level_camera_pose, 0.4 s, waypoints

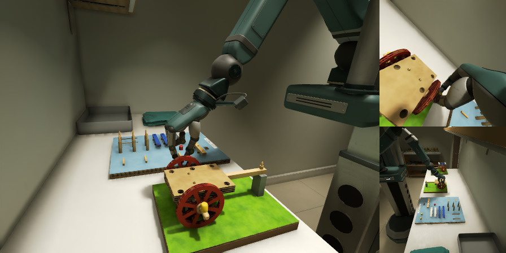R -10 214 425, 0 100 0, -94 0 -35, 2, tips 15 35 124, 16 58 126, 7 45 62. Base. Camera 326, 1 30 95, 100 -5 0
R497553356500600500406500465002t500500500i500500500m500500500 B500500500

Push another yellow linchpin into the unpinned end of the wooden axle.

R498557356500600500406500465000t501509497i501493498
